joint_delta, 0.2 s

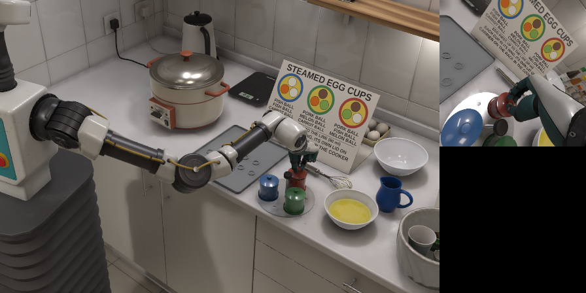R joints 29 57 63 59 -66 -17, 475 -661 89, 0 -1 -100, 99 -13 0, 6, tips 15 37 123, 23 58 125, 6 58 125, -10 43 56, -22 42 51. Torso joints 407. Base. Camera -952 -1046 1236, 73 34 -59, 42 -91 0

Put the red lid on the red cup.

R500496494499504495494t501511496i499494498m500494498r500500500l501500500 B500500500
